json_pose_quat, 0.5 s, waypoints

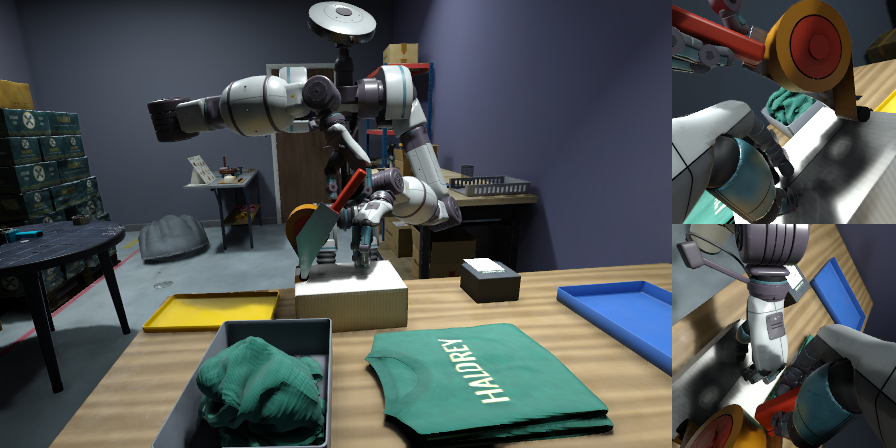R 603 -84 305, 38 -33 -86, 2 94 -35, 17, tips 20 42 152, 29 78 154, 6 80 155. L 588 -27 135, 29 -13 -95, -86 40 -32, 14, tips 21 -40 153, 30 -75 154, 6 -75 154. Base. Camera 1473 -172 473, -96 8 -26, 9 100 -3
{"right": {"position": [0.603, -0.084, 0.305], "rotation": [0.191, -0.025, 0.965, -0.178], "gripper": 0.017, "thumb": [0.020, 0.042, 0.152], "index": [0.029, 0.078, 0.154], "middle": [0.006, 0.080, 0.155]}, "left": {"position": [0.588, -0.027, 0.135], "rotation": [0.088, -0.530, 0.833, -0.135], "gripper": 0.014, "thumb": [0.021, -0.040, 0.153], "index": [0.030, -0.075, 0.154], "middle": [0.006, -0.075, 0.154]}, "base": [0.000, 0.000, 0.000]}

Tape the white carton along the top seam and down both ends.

{"right": {"rotation": [0.190, -0.026, 0.964, -0.183], "gripper": 0.002, "thumb": [0.032, 0.069, 0.143], "index": [0.029, 0.062, 0.149], "middle": [0.006, 0.065, 0.148]}, "left": {"position": [0.588, -0.028, 0.135], "rotation": [0.088, -0.530, 0.833, -0.134], "thumb": [0.022, -0.041, 0.152]}}
